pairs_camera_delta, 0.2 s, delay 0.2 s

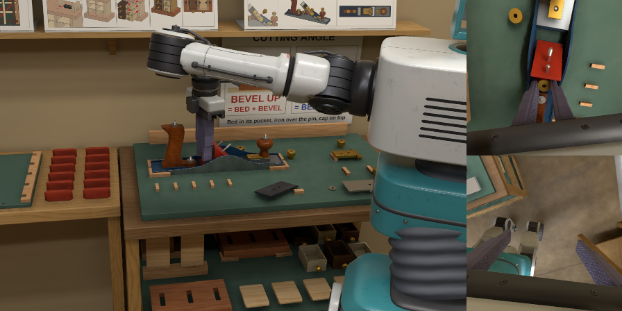R 667 -97 1173, -4 91 42, 96 15 -23, 128. L -77 -5 1480, -4 91 42, 49 39 -78, 23. Base. Camera 682, 4 -91 -42

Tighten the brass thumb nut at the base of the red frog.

R: position x=+0 y=+0 z=+0 | L: position x=+0 y=-1 z=+3 rotation rx=-1.8 ry=+37.5 rz=+17.2 grip=-11 | base forward=+0 left=+0 turn_left=+0.0
